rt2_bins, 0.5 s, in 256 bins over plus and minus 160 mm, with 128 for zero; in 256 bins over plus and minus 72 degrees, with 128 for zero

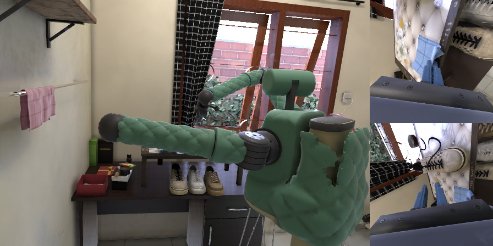R 675 -69 1182, 59 -39 -71, -59 39 -71, 20. L 753 96 979, 59 -39 -71, -59 39 -70, 2. Base. Camera -454 1101 1457, 72 -67 -19, -67 -74 6

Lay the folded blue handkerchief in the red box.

0 128 128 128 128 128 128 209 133 130 149 129 131 128 252 128 128 128
